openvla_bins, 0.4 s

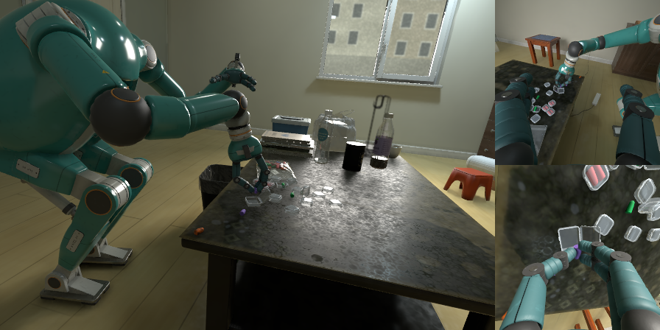R 20 61 770, 24 91 34, 95 -29 10, 3, tips 0 -11 145, 12 9 146, -12 10 146. L -51 -293 987, 0 51 -86, -99 -10 -6, 126, tips 0 75 145, 12 -74 147, -12 -74 147. Camera 337, 7 -95 -29

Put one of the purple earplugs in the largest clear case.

125 126 134 128 125 124 4 128 127 129 128 128 129 128 128 128 128 128 128 128 128 128 255 128 128 128 128 128 128 128 128 128
